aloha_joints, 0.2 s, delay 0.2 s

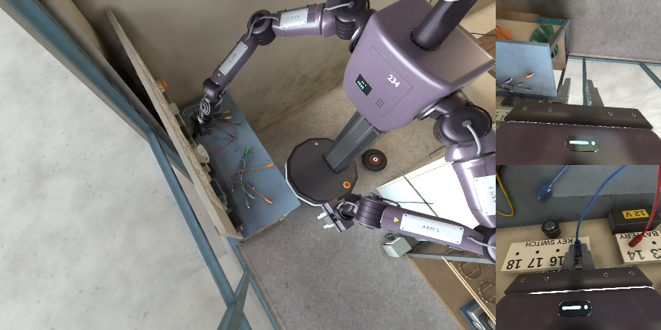R joints 66 46 -91 61 -32 -12 98, 690 -357 113, 56 0 -83, 0 100 0, 11. L joints 57 73 -80 124 -63 -32 131, 408 269 165, 29 0 -96, 0 100 0, 30. Torso joints 859. Base. Camera 677 209 1125, -12 -29 -95, -87 50 -4
[0.998, 1.272, -1.401, 2.157, -1.095, -0.558, 2.295, 0.27, 1.150, 0.804, -1.587, 1.065, -0.550, -0.217, 1.718, 0.10, 0.859, 0.000, 0.000, 0.000]

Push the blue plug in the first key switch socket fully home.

[0.998, 1.268, -1.401, 2.152, -1.095, -0.557, 2.293, 0.27, 1.152, 0.805, -1.587, 1.067, -0.556, -0.220, 1.718, 0.22, 0.859, 0.000, 0.000, 0.000]
